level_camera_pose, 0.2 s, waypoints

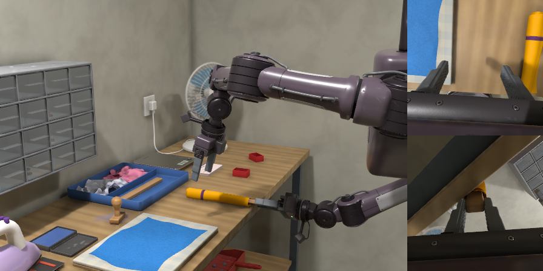R 175 569 1397, -91 -1 42, -34 -57 -75, 27. L -8 434 1309, -23 97 11, 44 0 90, 81. Base. Camera 1405, 0 24 97, 100 1 0
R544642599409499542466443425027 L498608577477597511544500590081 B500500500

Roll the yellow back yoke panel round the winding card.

R544642600409499542470430435021 L498609577476596512544500590081
